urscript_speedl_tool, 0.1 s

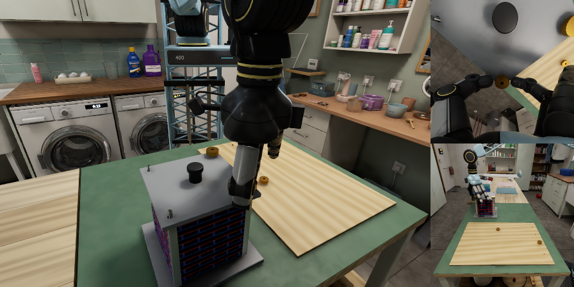R 59 238 315, 0 100 1, 31 0 95, 33, tips 0 -30 158, 30 122 159, 0 27 160, -30 122 160. Base. Camera 413, 0 44 90, 100 -1 0

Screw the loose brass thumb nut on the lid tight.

speedl(in_tool([0.000, 0.000, 0.000, 0.00, 0.00, 0.00]), a=5)
rq_move(203)
set_thumb([0.000, 0.019, 0.008])
set_index([0.000, -0.012, 0.011])
set_middle([0.000, -0.011, 0.001])
set_ring([0.000, -0.012, 0.011])
set_base([0.000, 0.000, 0.00])
